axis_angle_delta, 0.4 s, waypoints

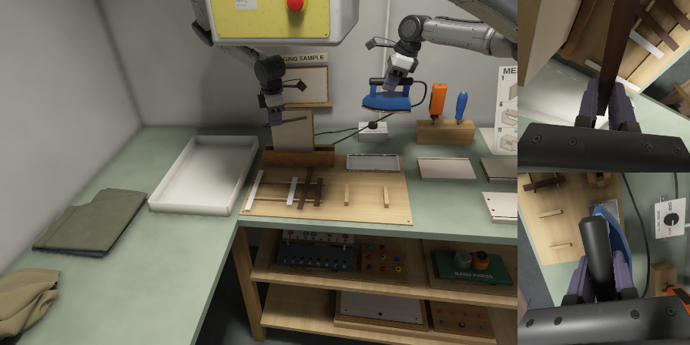R 313 -200 303, -8 34 -94, 98 21 0, 25. L 151 124 229, 0 0 -100, -83 -55 0, 17. Base. Camera -798 -334 778, 70 41 -58, 42 -90 -13

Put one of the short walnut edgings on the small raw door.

right position: 0.0 0.0 0.2; rotation: -0.53 -0.84 -0.15 0.1; gripper: 0.0
left position: 4.7 1.7 3.2; rotation: 0.00 0.00 -1.00 20.5; gripper: 0.0
base: 0.0 0.0 0.0
